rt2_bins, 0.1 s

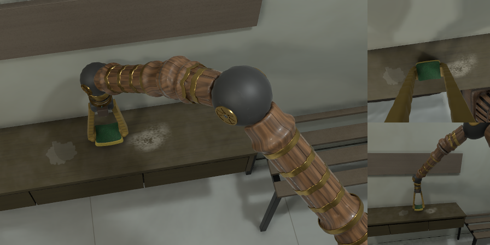R 751 666 51, 0 0 -100, -3 -100 0, 81. Camera -143 636 1686, 47 -12 -87, -21 -98 2

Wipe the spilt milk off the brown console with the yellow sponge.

0 127 111 129 128 128 128 109
